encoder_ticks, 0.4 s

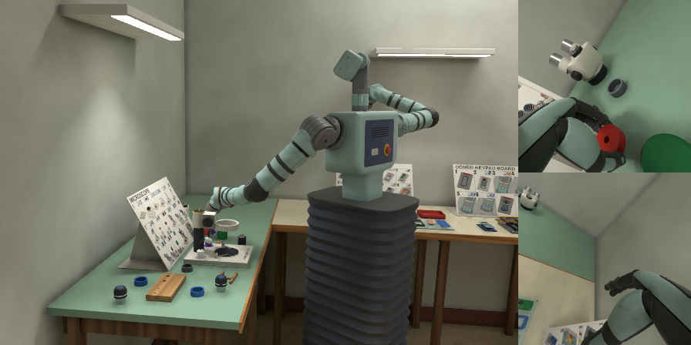R joints -52 85 78 117 126 -89 36, 304 -478 481, 0 0 -100, 100 7 0, 81, tips 13 -10 103, 18 89 104, 3 90 105. L joints 33 29 -31 61 35 -53 48, 576 281 33, 0 0 -100, -100 -10 0, 31, tips 13 -16 104, 21 -60 105, 5 -60 105. Torso joints 335. Base. Camera -843 1513 631, 66 -73 -17, -74 -67 2
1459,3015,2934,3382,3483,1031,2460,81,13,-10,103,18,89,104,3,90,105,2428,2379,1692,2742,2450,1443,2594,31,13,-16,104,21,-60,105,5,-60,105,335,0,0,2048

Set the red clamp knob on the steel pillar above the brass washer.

1459,3015,2933,3382,3483,1031,2460,81,13,-10,103,18,89,104,3,90,105,2425,2392,1705,2787,2469,1397,2606,16,16,-47,94,19,-45,101,5,-46,100,335,0,0,2048
